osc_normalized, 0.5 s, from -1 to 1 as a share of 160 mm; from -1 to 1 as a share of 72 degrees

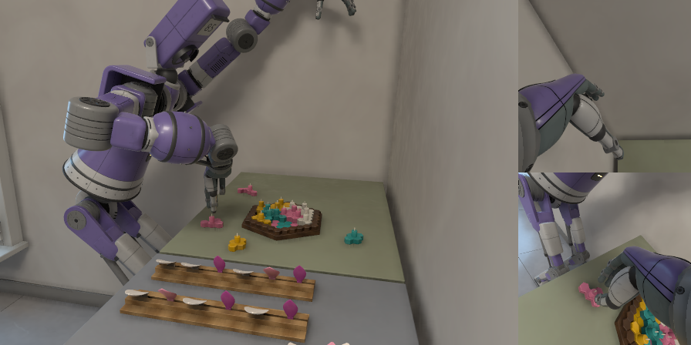R 295 -252 863, 1 0 -100, -28 96 -1, 22, tips 15 28 125, 24 65 126, 6 65 125, -10 40 66. L 634 136 1400, 22 -21 -95, -96 -22 -17, 96, tips 15 12 123, 21 -106 124, 4 -106 125, -13 -107 122. Base. Camera 507 -1272 1251, -8 96 -27, 100 9 1

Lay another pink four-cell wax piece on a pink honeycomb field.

[-0.022, -0.006, -0.049, 0.000, 0.000, -0.008, 0.54, 0.000, 0.000, 0.000, 0.000, 0.000, 0.000, 0.000, 0.000, 0.000, 0.000, 0.000, 0.000, 0.000, 0.000, 0.000, 0.000, 0.000, 0.000, -1.00, 0.000, 0.000, 0.000, 0.000, 0.000, 0.000, 0.000, 0.000, 0.000, 0.000, 0.000, 0.000, 0.000, 0.000, 0.000]
